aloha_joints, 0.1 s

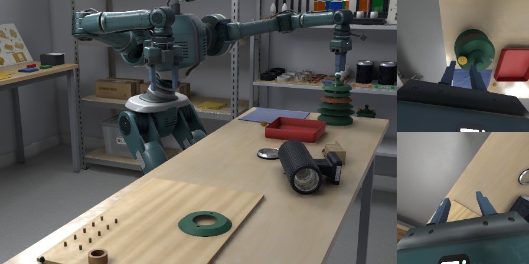R joints 134 67 -125 92 -74 95 -140, 442 -418 1005, 0 0 -100, 32 95 0, 60. L joints 108 60 -102 68 97 -96 -164, 514 468 967, 1 0 -100, 15 -99 1, 34. Torso joints 317. Base. Camera 1707 -1483 1311, -70 67 -27, 69 72 -1
[1.878, 1.048, -1.782, 1.188, 1.694, -1.672, -2.855, 0.31, 2.331, 1.167, -2.176, 1.612, -1.293, 1.666, -2.449, 0.55, 0.317, 0.000, 0.000, 0.000]

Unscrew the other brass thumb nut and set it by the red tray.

[1.835, 1.061, -1.780, 1.211, 1.686, -1.630, -2.910, 0.28, 2.331, 1.168, -2.176, 1.612, -1.293, 1.666, -2.449, 0.55, 0.317, 0.000, 0.000, 0.000]
